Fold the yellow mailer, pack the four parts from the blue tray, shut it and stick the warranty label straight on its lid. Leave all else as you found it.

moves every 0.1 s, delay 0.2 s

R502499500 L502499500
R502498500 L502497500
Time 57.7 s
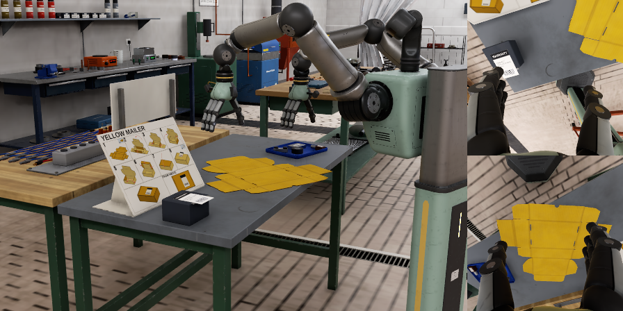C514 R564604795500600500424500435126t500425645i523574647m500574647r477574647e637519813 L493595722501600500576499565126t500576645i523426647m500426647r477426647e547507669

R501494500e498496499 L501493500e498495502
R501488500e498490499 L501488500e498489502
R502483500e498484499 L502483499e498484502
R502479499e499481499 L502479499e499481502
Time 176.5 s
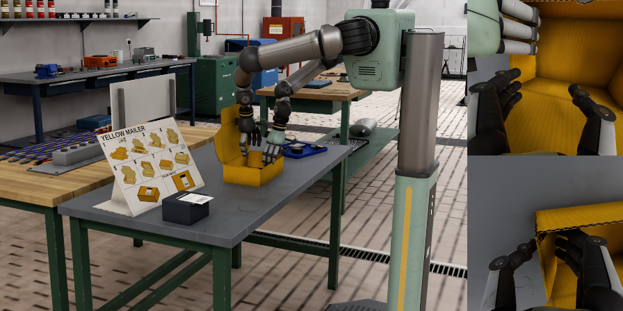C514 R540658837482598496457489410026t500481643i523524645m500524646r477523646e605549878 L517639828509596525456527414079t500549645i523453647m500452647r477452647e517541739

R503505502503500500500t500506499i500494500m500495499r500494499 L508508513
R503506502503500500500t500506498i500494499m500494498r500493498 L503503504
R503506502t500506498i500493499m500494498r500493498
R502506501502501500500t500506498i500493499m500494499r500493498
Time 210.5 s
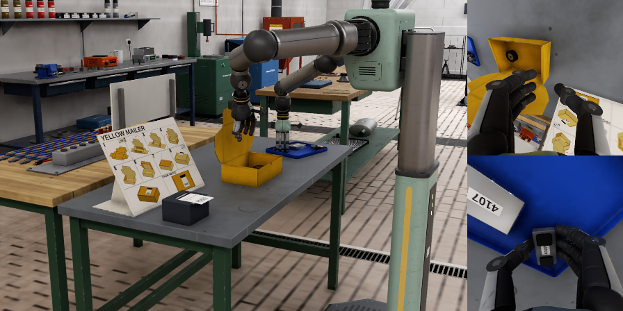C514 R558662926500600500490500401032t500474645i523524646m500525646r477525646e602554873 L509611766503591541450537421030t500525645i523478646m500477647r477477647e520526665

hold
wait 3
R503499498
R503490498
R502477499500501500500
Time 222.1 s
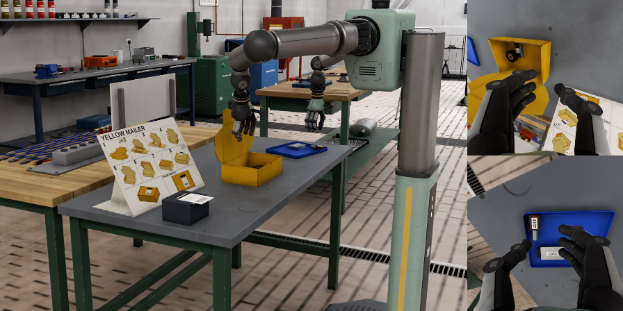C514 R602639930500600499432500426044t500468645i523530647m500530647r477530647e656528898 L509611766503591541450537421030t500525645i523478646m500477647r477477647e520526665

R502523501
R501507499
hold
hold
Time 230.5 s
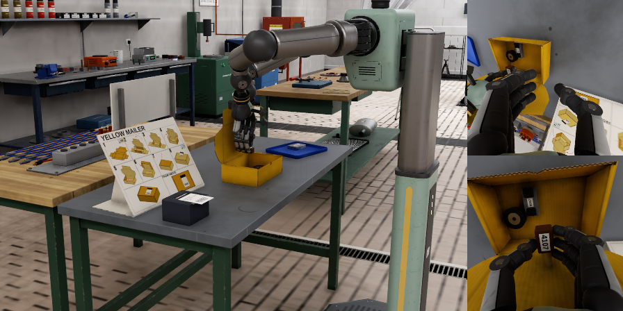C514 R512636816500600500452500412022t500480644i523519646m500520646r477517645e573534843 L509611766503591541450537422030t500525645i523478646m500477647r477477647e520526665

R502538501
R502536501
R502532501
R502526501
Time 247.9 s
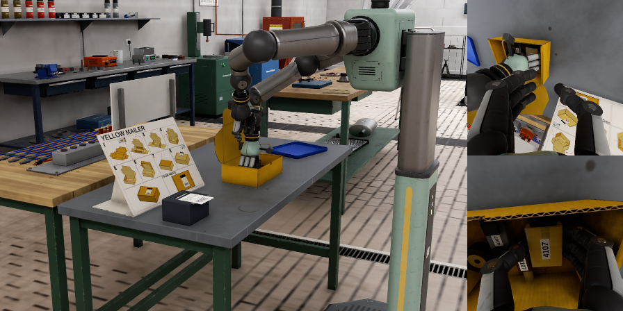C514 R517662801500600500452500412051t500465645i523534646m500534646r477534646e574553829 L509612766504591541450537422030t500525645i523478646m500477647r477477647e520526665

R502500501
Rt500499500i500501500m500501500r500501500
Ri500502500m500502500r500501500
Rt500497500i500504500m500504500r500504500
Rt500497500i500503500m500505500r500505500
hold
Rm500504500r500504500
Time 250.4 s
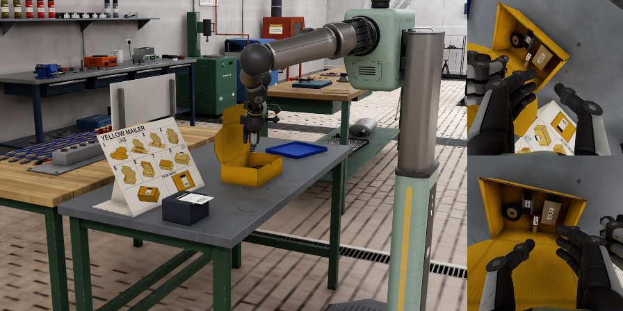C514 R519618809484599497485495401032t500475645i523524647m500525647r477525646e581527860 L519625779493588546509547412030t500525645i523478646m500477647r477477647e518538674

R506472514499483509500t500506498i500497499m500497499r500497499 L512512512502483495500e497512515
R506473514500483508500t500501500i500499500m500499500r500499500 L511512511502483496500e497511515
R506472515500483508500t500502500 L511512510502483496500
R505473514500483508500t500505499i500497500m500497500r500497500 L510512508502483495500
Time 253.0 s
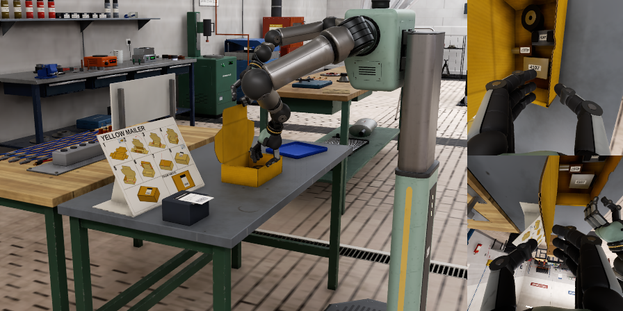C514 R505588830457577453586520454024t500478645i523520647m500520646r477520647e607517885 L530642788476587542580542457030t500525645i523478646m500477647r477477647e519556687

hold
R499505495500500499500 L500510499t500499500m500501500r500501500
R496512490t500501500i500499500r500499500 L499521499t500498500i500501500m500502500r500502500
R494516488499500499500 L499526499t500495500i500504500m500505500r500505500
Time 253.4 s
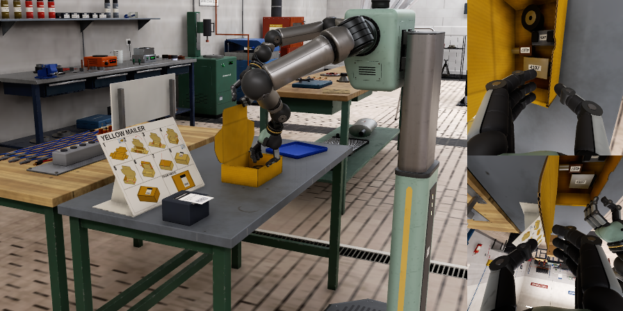C514 R504588829457577453586519453024t500478645i523520647m500520646r477520647e606517885 L530643788476587542580543457030t500525645i523478646m500478647r477477647e520557687

R493515489499500499500t500502500i500498500m500499500r500498500 L499523499t500495500m500505500r500505500
R494515488499500499500t500505500i500495500m500496500r500495500 L500514499t500495500i500504500m500505500r500505500
R495513489499500499500t500505500i500494500r500495500 Lt500495500i500504500m500505500r500505500
R499508493t500505500i500494500m500496500r500494500 Lt500495500i500504500m500505500r500505500
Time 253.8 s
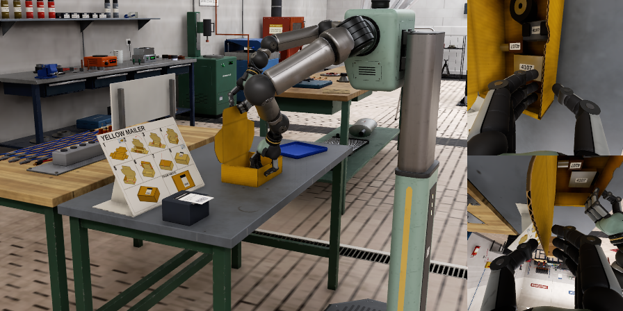C514 R501595825459577452587517453023t500479645i523519647m500520646r477519647e603521882 L529653788476588542580542457021t500521645i523481646m500482647r477482647e521560687

Rt500505500i500494500m500496500r500494500 Lt500495500i500504500m500505500r500505500
Rt500505500i500494500m500496500r500494500 Lt500495500i500504500m500505500r500505500
R501498500t500505500i500494500m500496500r500494500 Lt500495500i500504500m500505500r500505500
Rt500505500i500494500m500496500r500494500 Lt500495500i500504500m500505500r500505500
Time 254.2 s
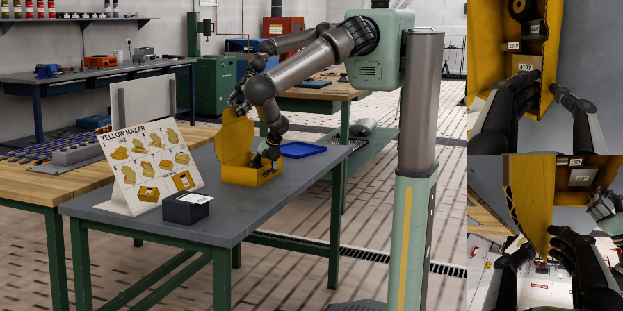C514 R500598822460577451587516453012t500485645i523512647m500515646r477512647e600523880 L529653788476587542580542457010t500515645i523485646m500487647r477487647e522561687

Rt500505500i500497499m500496500r500494499 Lt500500499i500504500m500505500r500505500
Rt500500499i500499499m500496500 Lt500501500i500504500m500505500r500505500
Rt500499499m500496500r500498500 Li500505500
Rm500496500 Li500505500m500501500
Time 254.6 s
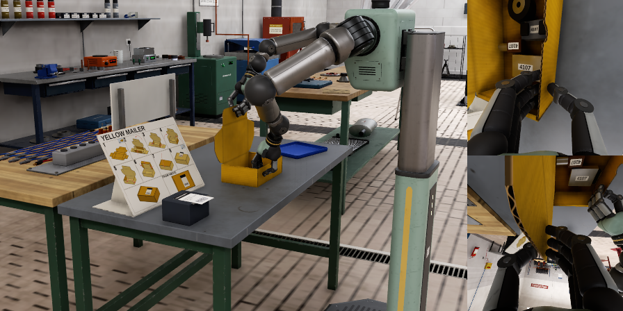C514 R500598822460577451587516453003t500489645i523509647m500510646r477505647e600523880 L529653788476587542580542457003t500513645i523490647m500493647r477494647e522561687

R502499499501500501500m500495500 Lt500498500i500500499m500501500
R504500498504500507500t500512495i500493497m500495498r500494497 Lt500486494i500505497m500507497r500506497
R506500497507500513500t500524488i500487494m500490495r500488494 Lt500475486i500512494m500514493r500512493
R508501497508500516500t500532480i500482491m500486492r500484491 Lt500468480i500517492m500519490r500517491
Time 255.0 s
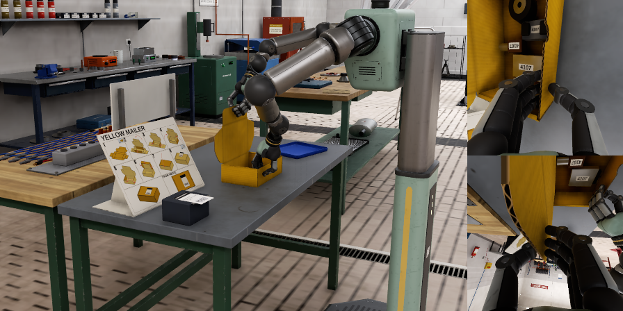C514 R500598822456577453586521454001t500488645i523509647m500506647r477504646e601523881 L529653788476587542580542457001t500513645i523491646m500494647r477496646e522561687

R508501497508500516500i500481491 Lt500470481i500517492
R507501497509500516500m500485492e513505508 Li500517492
R507501497509500517500 Le498498504
R507501497509500517500i500480490r500486493
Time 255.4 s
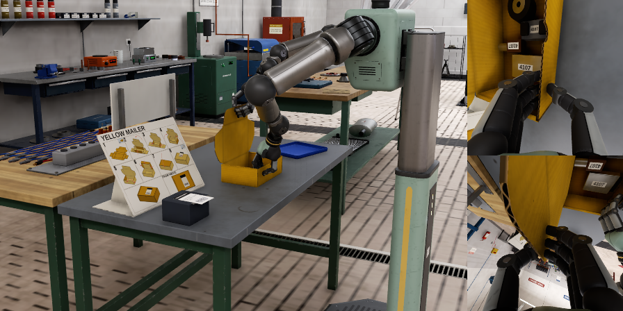C514 R503599821442571461580542457000t500490644i523509646m500505646r477502645e607526885 L529653788476587542580542457000t500510644i523492646m500495647r477497646e522561687

R507501498508500517500 L501499500500500501500
R507503497508500517500
R508504496509500517500 L502499499
R509506496509500517500
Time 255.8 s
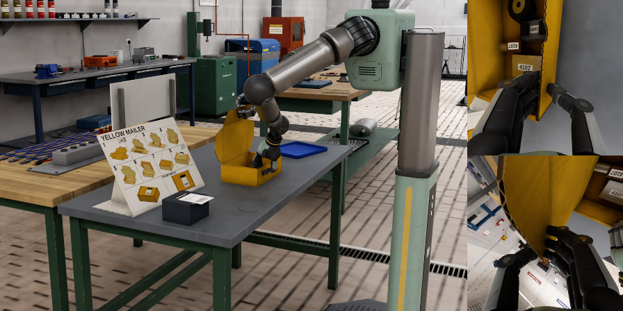C514 R505600820426560470567565464000t500490644i523510647m500505646r477501645e613529888 L529653788476587542580543457000t500510644i523492646m500495647r477497646e521560688

R510509495509500518500
R511511495509500518500
R510512496509500517500
R508514498509500516500
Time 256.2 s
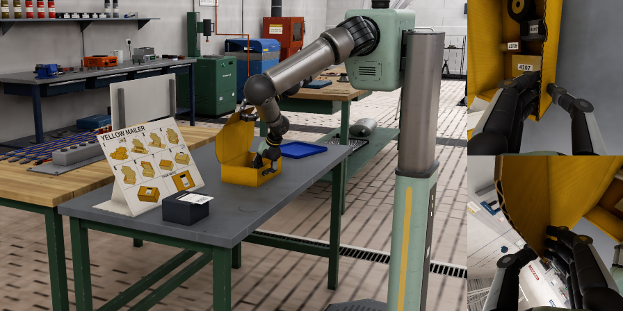C514 R508602817411541477546585475000t500490644i523509646m500505645r477501645e619542888 L529653788476587542580543457000t500510644i523492646m500495647r477497646e521561688

R506516499509500516500e497530487
R505518499510500517500
R504519500510501517500
R502519501509501516500i500484492m500487493
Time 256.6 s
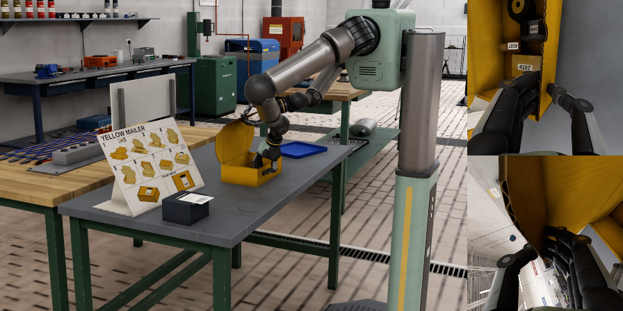C514 R510607816404520481523597487000t500490644i523506646m500505645r477503646e619555883 L529653788476587542580543457000t500510644i523492646m500495647r477497646e521561688

R500519502508501516500i500485493r500483491
R499518503508501516500
R499518503508501516500i500488494r500480490 Lt500472483m500519490
R498518503508501516500
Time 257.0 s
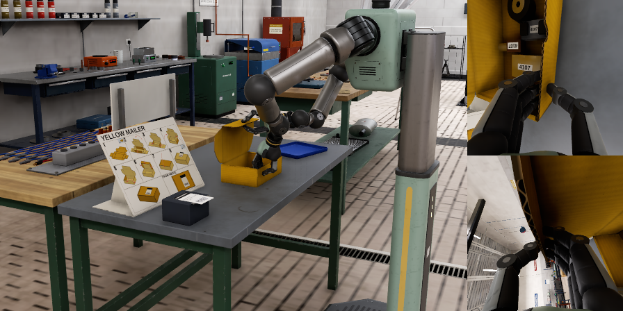C514 R510612816402502482502600498000t500490644i523503645m500505645r477505646e617565877 L529653788476587542580543457000t500510644i523492646m500495647r477497646e521561688

R499517502507501514500t500523487i500492496m500490495r500483492
R502508501502500504500t500508496i500498498m500496498r500494497
R505499499496500493500t500499500i500501500m500501500r500499499
R506493499493500488500i500502500r500499499
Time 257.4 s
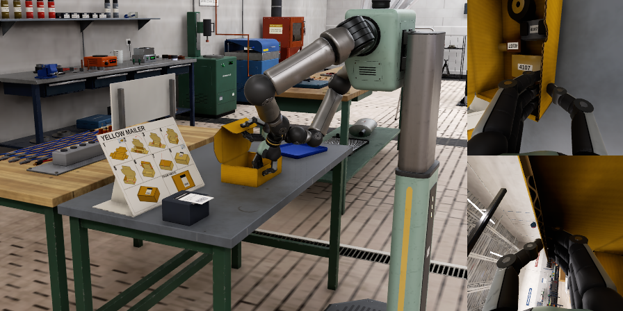C514 R509617817403482482480597511000t500490644i523501645m500505646r477507647e616577866 L529653788476587542580543457000t500510644i523492646m500495647r477497646e521561688

R507491498493500488500i500502501m500501500r500500499 Lt500478488i500513494m500515493r500512494
R506490497493500488500t500501499i500503501m500502500 Lt500492497i500505498m500505498r500504498
R506489497492499487500t500500499i500504501m500504500r500503500 Lt500501500i500499500m500499500r500499500
R509488500492499487500t500495499i500510500m500509500r500508500
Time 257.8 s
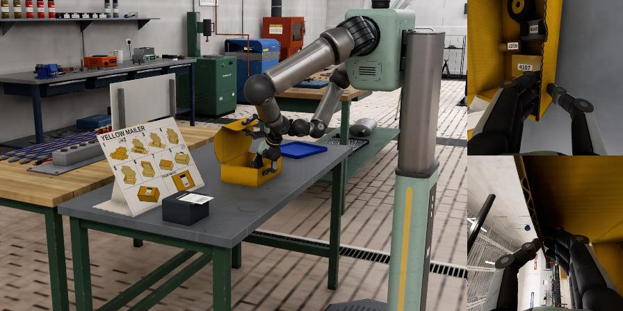C514 R511614817401496484496600502002t500486645i523503645m500506646r477507647e618572872 L529653788476587542580543457000t500510644i523492646m500495647r477497646e521561688

R512487502493499487500t500490499i500514501m500512501r500512500
R509491500495499491500t500487499i500515501m500513501r500513500 Lt500500499i500500499m500500499r500500499
R504496499t500487499r500509500 Lt500502499i500498499m500498499r500497499
Lt500507500i500493500m500491500r500490500
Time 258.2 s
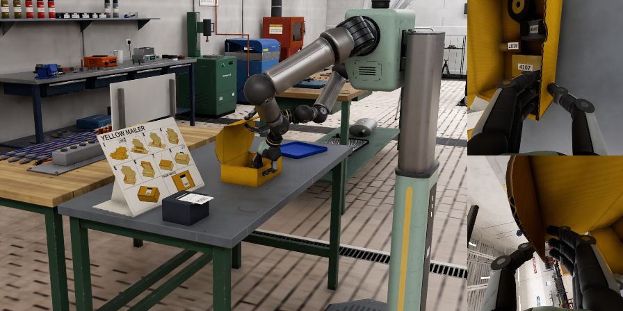C514 R514610817402513483515599492018t500479644i523514646m500515646r477516646e622562881 L529653788476587542580543457002t500512644i523490646m500493647r477495646e521560688

Rt500498500 Lt500513500i500488500m500485499r500484500
Rt500502501 Lt500513501i500489501m500486500r500485501
Rt500504501 Lt500508501m500491500
R504496500499500497500 Lt500503501
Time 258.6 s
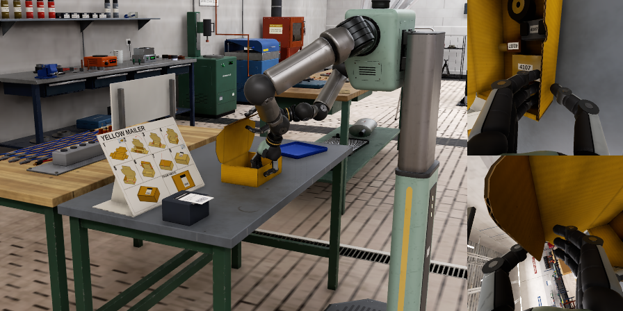C514 R515609817403514482516598491034t500470644i523522647m500522646r477522647e622561882 L529653788476587542580543457023t500522644i523481646m500481646r477482646e521560688

R509491502495500491500t500503501 Lt500499500i500499500
R514486504492500486500 L501492500t500499500
R516484505491499484500t500501500 L501477500
R516485507492499484500t500501500e513462518 L500468499500502501500
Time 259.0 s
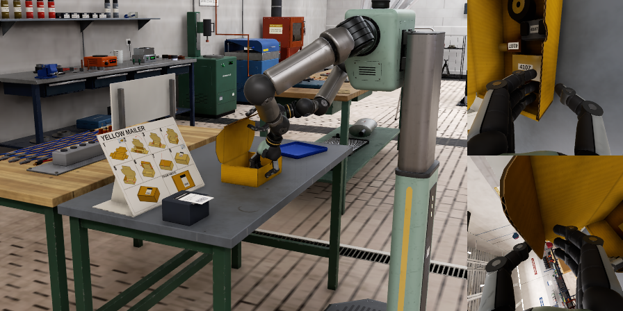C514 R518607818405525481528595484031t500473645i523522647m500522647r477522647e626554887 L529652788476587542580543457030t500525645i523478647m500478646r477478646e521560688

R517488510492500484500t500502500e514462516 L499471496500505503500
R518493515492500484500 L496480493500509505500
R519498522492500483500 L494488489500514507500
R519502527492500483500 L493491488500516508500
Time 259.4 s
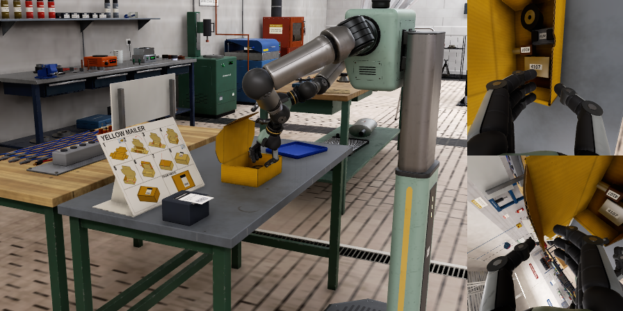C514 R524602822412542477547584474030t500474645i523522647m500522647r477523647e631542892 L529641787475586544576545453030t500525645i523478647m500477646r477478646e520556685

R520504529492500483500 L494492488500517508500
R520504530492500483500 L494492488501517508500
R520504532492501483500e517480504 L493491488501517509500
R517505530493500483500e509483502 L493492488501517509500e504486481
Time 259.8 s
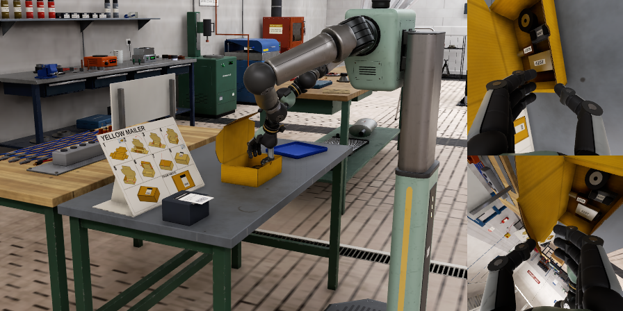C514 R533604833425559471566566465029t500475645i523522647m500522647r477523647e641531897 L525637782477584549556553437030t500524645i523478647m500477646r477478646e521551677

R511506530493500483500e501485501 L493493488500517509500
R504507529492500483500 L493492488500517509500
R495508530492500483500 L493492488501517508500
R486509530493501484500 L493493487501517508500
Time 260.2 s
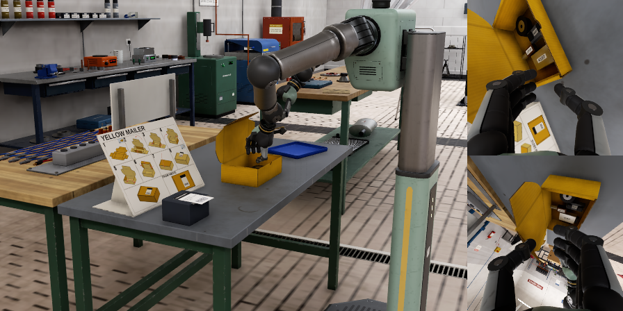C514 R539607847441572464579543457029t500475645i523522647m500522647r477523647e647523898 L522634777479580556531560426030t500524645i523478647m500477646r477478646e523545668

R478511530493501483500 L492493487500517509500
R474511529492500483500 L492492488500517509500
R472511529492500483500 L492492488501517509500
R477509524494501487500 L493492488501517508500
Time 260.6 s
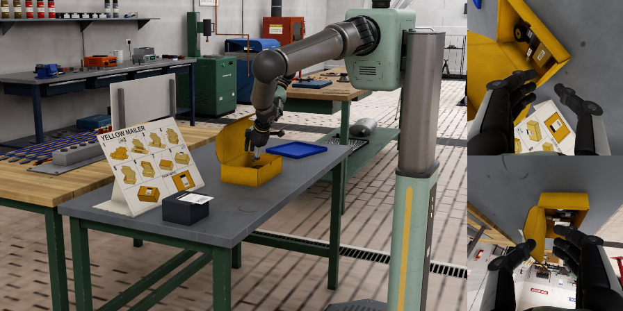C514 R531612862463581454587513452029t500475645i523522647m500522646r477523647e628521895 L518630772484577562500562422030t500524645i523478647m500477646r477478646e527539658

R489503511 L493492488500517508500
R499500503500500499500 L493491489500517509500
L494491491500517509500
L493492493500517509500
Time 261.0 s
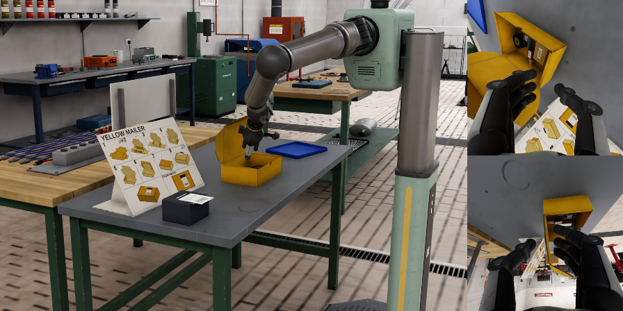C514 R525614868472582449587500452029t500475645i523522647m500522647r477523647e616522890 L515628768490575565475562425030t500524645i523478647m500477646r477478646e530536654

L490493495501517509500
L490494495501516508500
L490494496500516508500
L490493498500517508500
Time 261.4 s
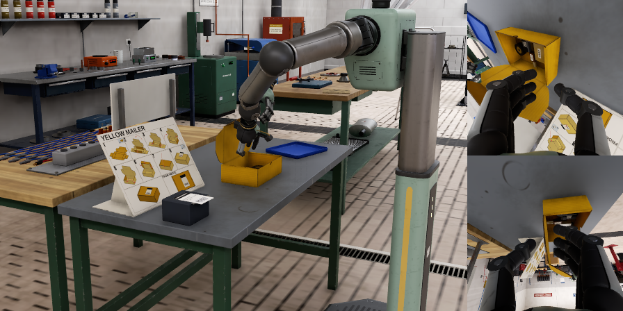C514 R525614868472582449588500452029t500475645i523522647m500522647r477523647e615522889 L511624764498574568446556437030t500524645i523478647m500477646r477478646e531533651

L489493500500517509500
L488493502500517509500e490495511
L488494504500516508500
L487494506500516508500
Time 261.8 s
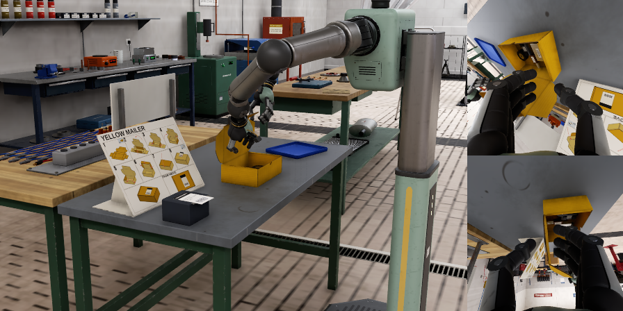C514 R525614868472582450588500452029t500475645i523522647m500522647r477523647e615522890 L506622764506574567425548454030t500524645i523478647m500477646r477478646e529531654

L487495506500517509500
L486494508501517509500
L486495509501516508500
L486494510500516509500
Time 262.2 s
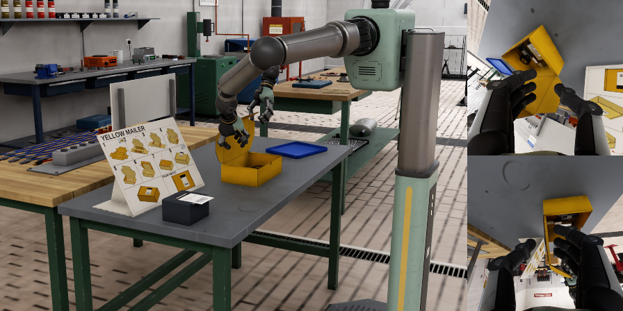C514 R525614868472582450588500452029t500475645i523522647m500522646r477523647e615522890 L500620766512575566412538473030t500524645i523478647m500477646r477478646e525530658

L485494510500517509500
L485494510500517509500
L486495510500517509500
L486495510500517509500e488490528
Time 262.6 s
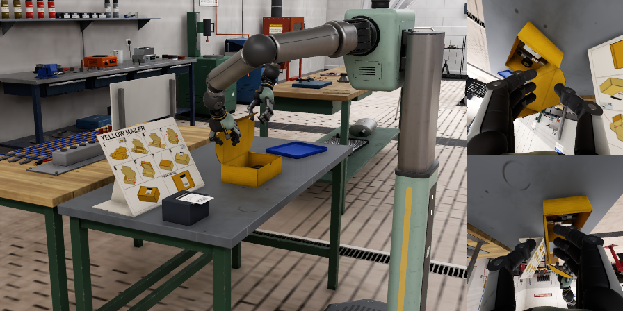C514 R525614868472582450588500452029t500475645i523522647m500522646r477523647e615522890 L493618771519576562404526497030t500524645i523478647m500477646r477478646e520529666

L485494510500517509500
L485494510500517509500
L486494509501516508500
L486494509501516508500
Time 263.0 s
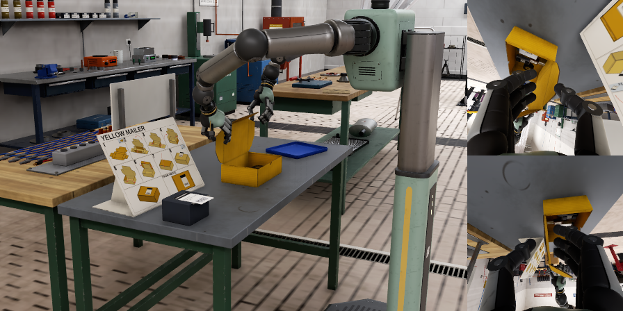C514 R525614868472582450588500452029t500475645i523522647m500522647r477523647e615522890 L486616775524579557403513522030t500524645i523478647m500477646r477478646e515525677

L486494510500517509500
L489495508500514508500
L495497504
hold
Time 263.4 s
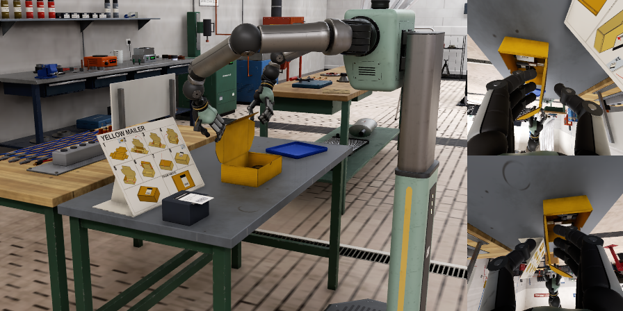C514 R525614868472582450588500452029t500475645i523522647m500522646r477523647e616522890 L480614779527581551411501545030t500524645i523478647m500477646r477478646e511522689

hold
hold
hold
R498509494t500501500 L505509505500500501500t500499500m500501500
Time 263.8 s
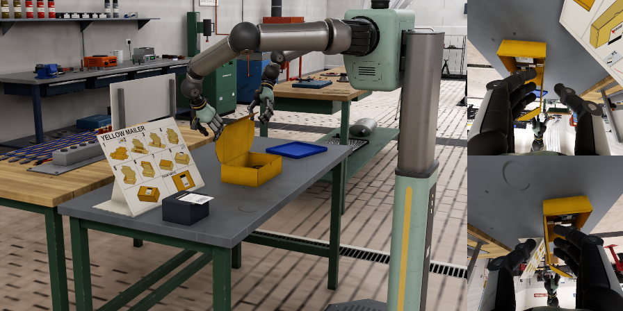C514 R525614868472582450588500452029t500475645i523522647m500522646r477523647e616522890 L479614779527582550412500548030t500524645i523478647m500477646r477478646e510521692

R495518487501501501500i500499500 L509519510501500502500i500501500r500501500
R493522485501501502500r500499500 L511524511501499502500t500497499i500502500
R494521485501501502500t500502500i500498500m500498500 L510522510501499502500t500499500i500501500
R494521485501501503500t500506500i500495500m500495500r500495500e491513494 L511522511501500502500t500496500i500504500m500504500r500504500
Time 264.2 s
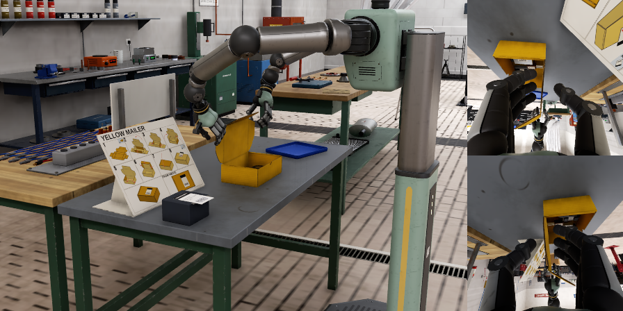C514 R523621864471582450587501451028t500476645i523522647m500522646r477522647e613526888 L481621783525582551412498547028t500524645i523478647m500478646r477478646e510525693

R494519486i500495500 L510521510501500502500t500496500i500505500r500504500
R497512491t500506500i500495500m500495500r500495500 L507513506t500496500i500505500m500504500r500504500
R500504497t500506500i500495500m500495500r500495500 Lt500496500i500505500m500504500r500504500
Rt500506500i500495500m500495500r500495500 Lt500496500i500505500m500504500r500504500
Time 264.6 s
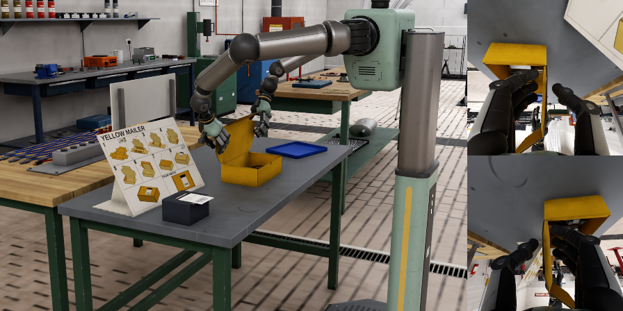C514 R520628859469581451587504451020t500481645i523517647m500518647r477519647e611530887 L485629787524582552412495547022t500520645i523482647m500481646r477482646e510529695

Rt500506500i500495500m500495500r500495500 Lt500496500i500505500m500504500r500504500
Rt500506500i500494500m500495500r500495500 Lt500496500i500505500m500504500r500504500
Rt500506500i500494500m500495500r500495500 Lt500496500i500505500m500504500r500504500
Rt500506500i500494500m500495500r500495500 Lt500496500i500505500m500504500r500505500
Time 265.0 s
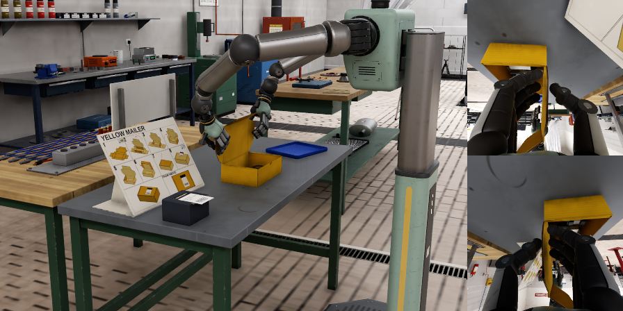C514 R520629859468581451587504450006t500488645i523511647m500512647r477512647e611531887 L485629787523582552412495547012t500516645i523488647m500486646r477486646e510530695

Rt500500499i500495500m500495500r500495500 Lt500496500i500505500m500505500r500505500
Ri500499500m500495500r500495500 Lt500496500i500505500m500505500r500505500
R502499499500501500500t500509496i500496498m500497498r500497498 L502499500500498500500t500496500m500505500r500505500
R504499497500508500500t500522489i500491495m500492496r500492496 L505500499500492499500t500501500i500501500m500505500r500504500
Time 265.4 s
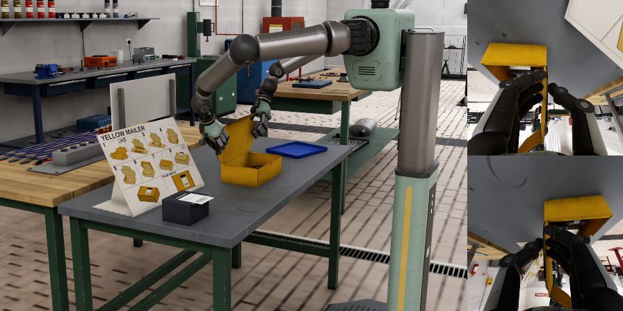C514 R520629859468581451587504450001t500489645i523506647m500507647r477508647e611531887 L485629787523582552412495547003t500512645i523494647m500491647r477492647e510530695

R506499495499515499500t500532481i500484492m500487493r500487493 L508500497500486498500t500488494i500507496m500505497r500505497
R508498493498519499500t500533479i500483491m500484492r500484492 L510500497500482498500t500477487i500513494m500510495r500511494
R508498492497519499500t500531479 L511500497501481498500t500468479i500517491m500514492r500515491
R508498492497519499500r500483491 L510499498501481498500t500473483i500514493m500512494r500514493
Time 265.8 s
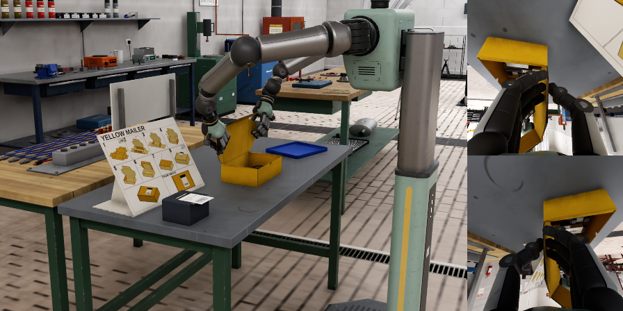C514 R522629857461581457576502435000t500492644i523505646m500507646r477508646e618533890 L487630786515582556405497530000t500510644i523496646m500494646r477494646e512532688

R506498492496519499500 L509499498500482498500t500471481i500515492m500514493r500516492
R505499491495519499500 L509500500501482497500i500514493e504504490
R505499491495518499500 L510500501502482496500e503503492
R504498490494518499500 L511500501502482495500e504507492
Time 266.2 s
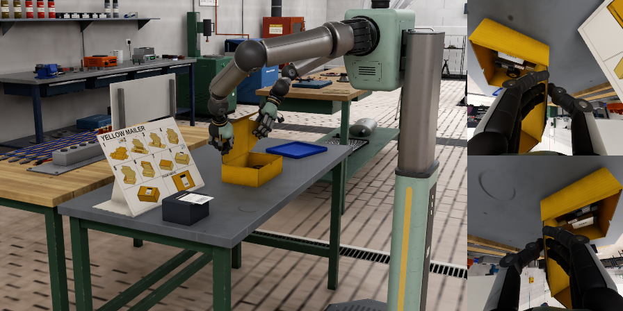C514 R524629854452580465555496416000t500493644i523505646m500507646r477508646e626536892 L490630786502581559400500503000t500509643i523497645m500495646r477494646e515534680

R504498489494518499500 L511500502502483495500e504508493
R503498489493518499500 L510500502503483495500e503507496
R502499489491517500500 L510500503503483494500
R501499489490516501500 L510500504505483493500
